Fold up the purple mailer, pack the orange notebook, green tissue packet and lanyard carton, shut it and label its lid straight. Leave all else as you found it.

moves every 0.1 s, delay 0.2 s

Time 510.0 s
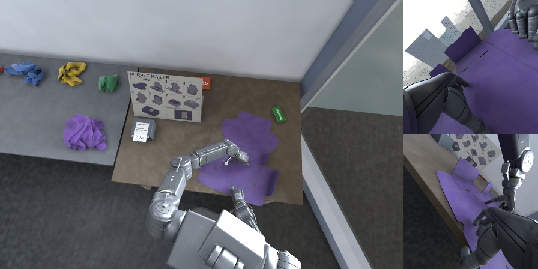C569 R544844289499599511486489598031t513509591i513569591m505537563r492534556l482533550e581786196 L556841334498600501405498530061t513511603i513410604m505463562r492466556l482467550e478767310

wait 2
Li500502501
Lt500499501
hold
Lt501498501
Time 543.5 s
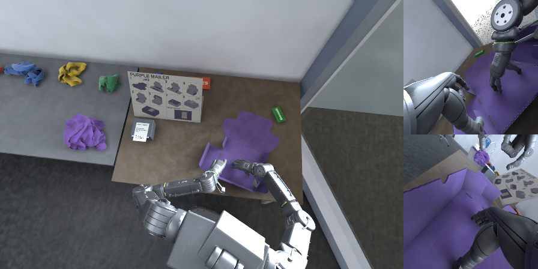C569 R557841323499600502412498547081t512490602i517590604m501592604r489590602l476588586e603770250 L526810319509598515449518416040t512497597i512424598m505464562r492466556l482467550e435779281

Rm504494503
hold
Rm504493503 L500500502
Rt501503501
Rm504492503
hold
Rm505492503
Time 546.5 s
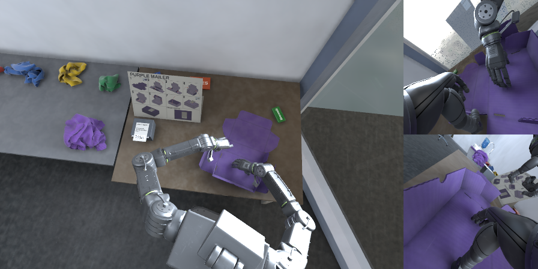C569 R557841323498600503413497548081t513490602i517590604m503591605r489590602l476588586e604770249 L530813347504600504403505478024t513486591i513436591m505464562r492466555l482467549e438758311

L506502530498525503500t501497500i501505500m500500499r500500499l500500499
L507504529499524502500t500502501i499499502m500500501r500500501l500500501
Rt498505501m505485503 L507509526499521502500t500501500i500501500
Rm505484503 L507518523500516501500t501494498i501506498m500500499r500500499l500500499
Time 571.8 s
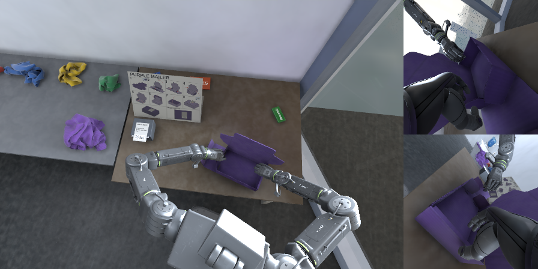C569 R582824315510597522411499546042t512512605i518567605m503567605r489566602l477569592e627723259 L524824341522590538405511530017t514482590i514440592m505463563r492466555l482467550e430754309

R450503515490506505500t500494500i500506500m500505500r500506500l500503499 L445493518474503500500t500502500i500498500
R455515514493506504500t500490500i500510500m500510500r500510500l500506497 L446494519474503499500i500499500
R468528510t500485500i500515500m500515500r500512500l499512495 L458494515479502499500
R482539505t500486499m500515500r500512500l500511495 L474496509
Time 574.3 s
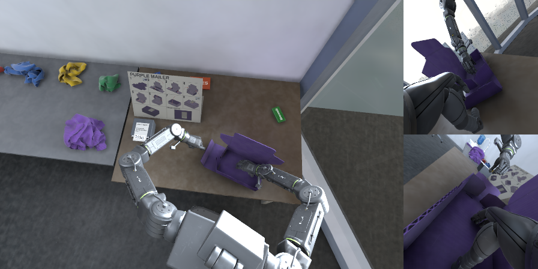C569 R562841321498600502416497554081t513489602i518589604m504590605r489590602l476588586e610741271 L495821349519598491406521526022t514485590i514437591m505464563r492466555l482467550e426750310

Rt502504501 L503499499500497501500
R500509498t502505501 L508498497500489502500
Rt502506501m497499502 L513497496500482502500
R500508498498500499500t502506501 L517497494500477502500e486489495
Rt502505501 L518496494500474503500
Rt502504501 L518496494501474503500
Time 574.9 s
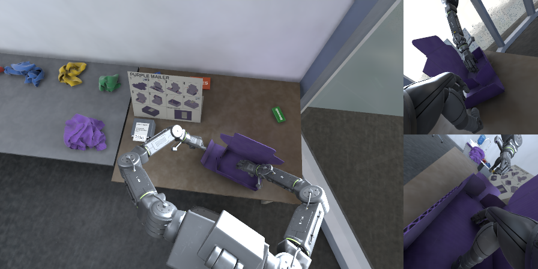C569 R562841321498600502415497553081t513490603i518589604m504590605r489590602l476588586e610741271 L497821349518598493403519518022t514485590i514437591m505464563r492466555l482467550e425750309

Rt502503500 L518496494501473503500t500498500i500501500
R500508499 L519496494501474502500t500496499i500504499m500500498r500500499l500500499
L520495493500474502500t500499500i500501500m501500500r500501500
Rt502504501 L520495492500474501500
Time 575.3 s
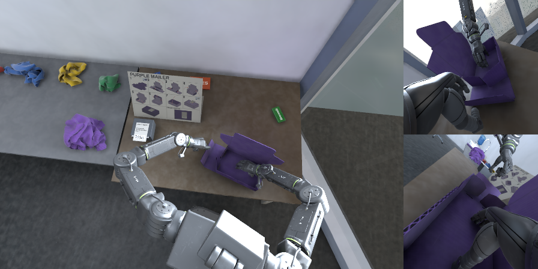C569 R562841321497600502415497553081t512490603i518589604m503590606r489590602l476588586e610741270 L502820347515599498402515491021t514484590i514437591m505464563r492466555l482467550e421746309

Rm498498501 L520495492500474501500m500500501r500500501
L520495494501473501500l500500501
Rm498498501 L518497497501473502500
L517500499502472501500
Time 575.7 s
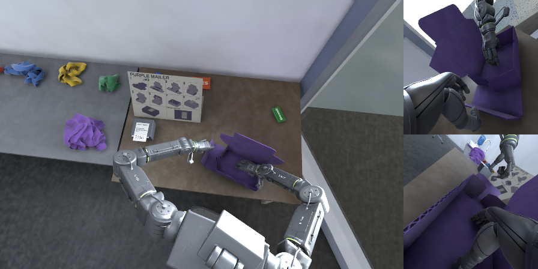C569 R562841321497600502415497553081t513490602i518589604m503590606r489590602l476588586e610741271 L507819345512599502406512468019t514483590i514438591m506464562r492467555l482467550e421744309

L514504501502472501500
Rm498497501 L512509502502472500500
Rm498497502 L509513503502472499500
L508517503502473499500
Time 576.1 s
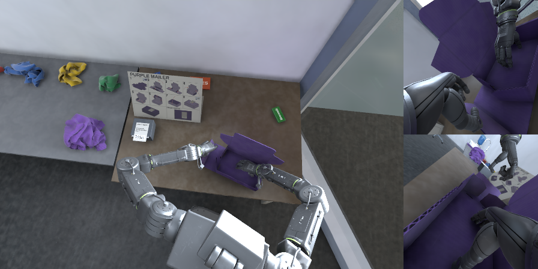C569 R562841321497600502415497553081t513490602i518589604m503590605r489590602l476588586e610741271 L513819344509599506420511441020t514483590i514438591m505464562r492466556l482467550e423754304

Rt502504501 L507522502502476499500
L507530501502483499500
L508534499502490500500
L511532495501495500500e520519491
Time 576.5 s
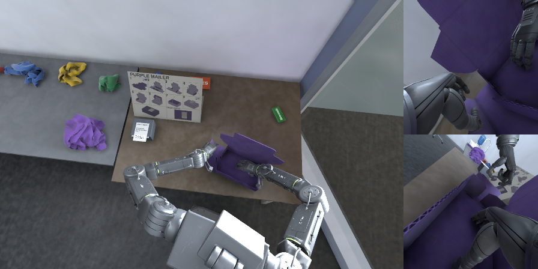C569 R562841321497600502415497553081t513490602i518589604m503590605r489590602l476588586e610741271 L516823344508599510440513421020t514483590i514438591m505464562r492466556l482467550e429765298

Rm498496501 L516525492
L522515489
L526507487
Rm498496502 L528502486
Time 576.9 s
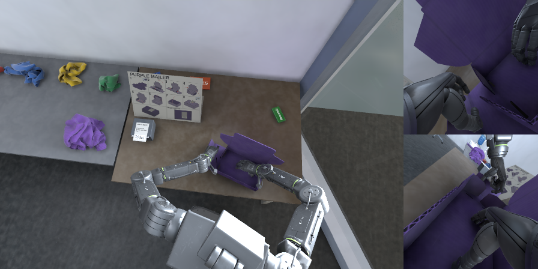C569 R562841321497600502415497553081t513490602i518589604m503590605r489590602l476588586e610741271 L518832344508599512448514416020t514483590i514438591m505464563r492466556l482467550e435772295

L528500486
L526500487
R500507499499501499500 L520500490
L510499495
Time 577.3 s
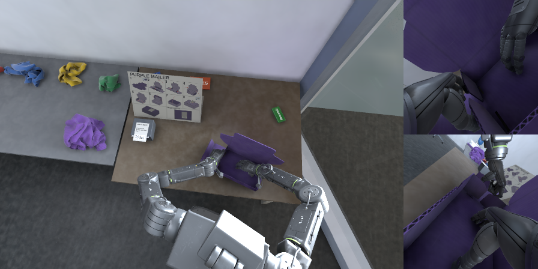C569 R562841321498600502415497553081t513490602i518589604m503590605r489590602l476588586e609741271 L527834340507599512448514416020t514483590i514438591m505464563r492466556l482467550e441776293

L497497502
Rm498495502 L481493509i500501501
L471488514500502500500
L467483515500505500500
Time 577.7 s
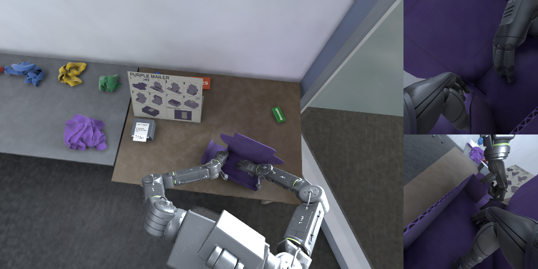C569 R562841321498600502415497553081t513490602i518589604m503590605r489590602l476588586e609741271 L531834337507599512448514416020t514483590i514438591m505464563r492466556l482467550e445778292

L470478512499511501500e466471518
L476473508499517501500e466464522
L481469504498522501500i500499499
L484469502498525501500
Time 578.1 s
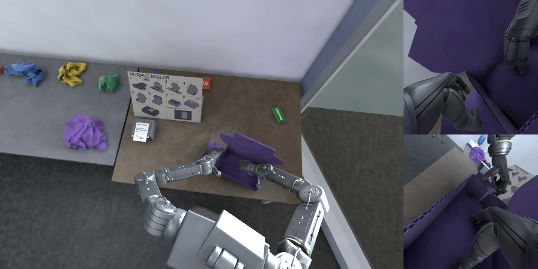C569 R562841321498600502415497553081t513490602i518589604m503590605r489590602l476588586e610741271 L523830341508599512444514418019t514483590i514439592m505464563r492466556l482467550e436772295

L485473502498526501500i500499500
Rm498495502 L486480503498526500500
L486488504498527499500
L486494505499527498500
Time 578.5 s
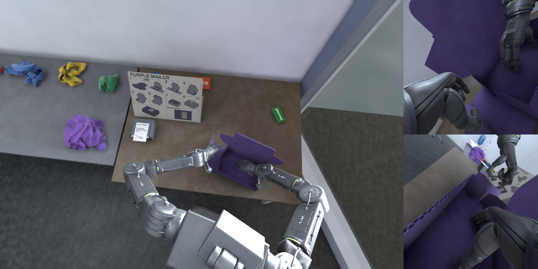C569 R562841321498600502415497553081t513490602i518589604m503590605r489590602l476588586e610741271 L517820342509599508426512434020t514483590i514438591m505464563r492466556l482467550e427760302

L487498506499523497500
Rm498494502 L491499506
hold
hold
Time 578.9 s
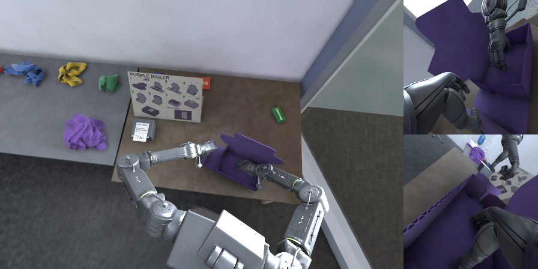C569 R562841321498600502415497553081t513490602i518589604m503590605r489590602l476588586e610741271 L513818343511599504410512457020t514483590i514438592m505464563r492466556l482467550e423748308

L500500500500501500500
hold
hold
L497501501500508499500t500501500
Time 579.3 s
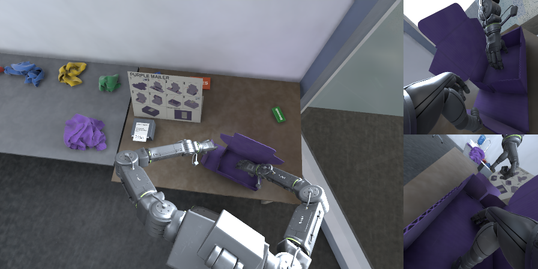C569 R562841321498600502415497553081t513490602i518589604m503590605r489590602l476588586e610741271 L512817344513599503408513463020t514483590i514438592m505464563r492466556l482467550e423746310

L492502503500516499500i500499500
L488502507500522498500
Rm497495502 L487501509500524497500
L487500508499526496500
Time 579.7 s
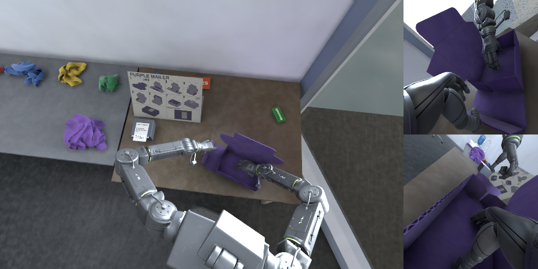C569 R562841321498600502415497553081t513490602i518589604m503590605r489590602l476588586e610741271 L511818344514599501405514472021t514484590i514437592m505464563r492466556l482467550e423743311

L488499507499527496500
L489499506500527495500
L489500506500527495500t500499500i500501499
L490505505499525495500i500501500
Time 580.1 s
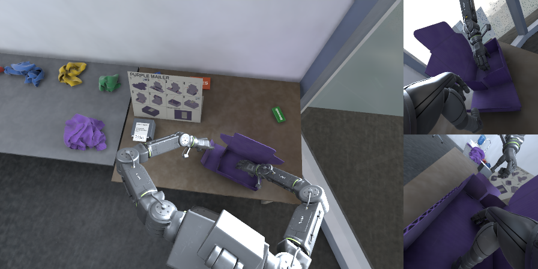C569 R562841321498600502415497553081t513490602i518589604m503590605r489590602l476588586e610741271 L506818347516599497401516498021t514484590i514437592m505464563r492466556l482467550e424743312

L493510504499522495500t500497500i500503500
Rm498495502 L499520501498515493500t500498500i500501500
L505529498497508492500t500496499i500504499m500500499r500500499l501500499
Rt503504501 L508533495t500499500i500502500m500499500r500500499l501500500
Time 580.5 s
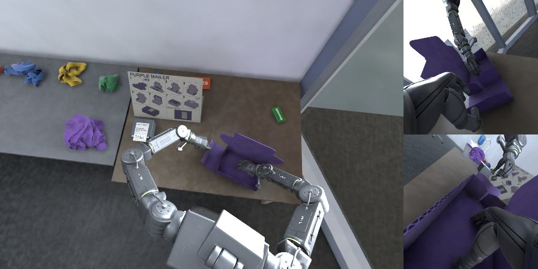C569 R562841321497600502415497553081t513490602i518589604m503590605r489590602l476588586e610741271 L503820348520598491405521523019t514483590i514439592m505464563r492466556l482467550e428748312

L509531495t500497500i500505500r500501500
L507523496i500504501r500500501
Lt501497500
L502505499500500500500t501497500i500502500
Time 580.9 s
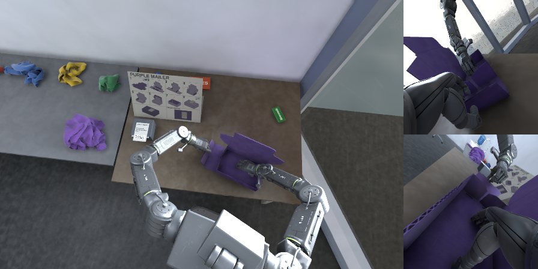C569 R562841321497600502415497553081t513490602i518589604m503590605r489590602l476588586e610741271 L506829347525596487408528527014t514480590i514443591m505463562r492466555l482467550e435755312

Lt500499500i500504499r500500499l500500499
Lt500495498i501508496m500500499r500500497l500500498
Lt501490496i502512494m500500497
Lt501488495i502512494r500500497l500500498
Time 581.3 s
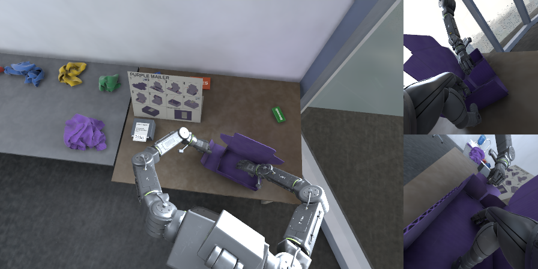C569 R562841321497600502415497553081t513490603i518589604m503590605r489590602l476588586e610741271 L506831347526596487408528527009t514477590i515446591m505463561r492466555l482467550e437757311

Lt501490496i501508497m500500497l501500498
Lt501493498i501506499r500500498
L501499500t501493497i501507498m500500497r500500498l501500498
L505493498502500504500t501491496i501508497r500500498l500500498e495490505
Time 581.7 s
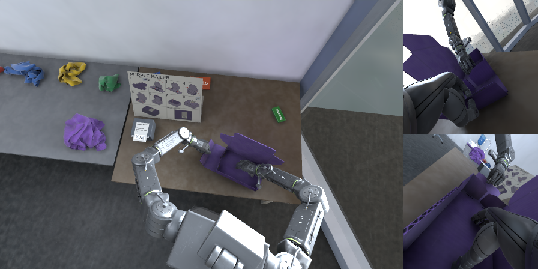C569 R562841321497600502415497553081t513490603i518589604m503590605r489590602l476588586e610741271 L506832347526596487408528527000t515469587i516455587m505463558r492466552l482467548e437757311

L509485496504500507500t501490495i501509496m500500498r500500498l500500498
L515477493505500511500t501489495i501510495m500500498r500500498l500500498
L520471490506500514500r500499498
L526469487507500515500t502488494i500511493m500499498l500499499
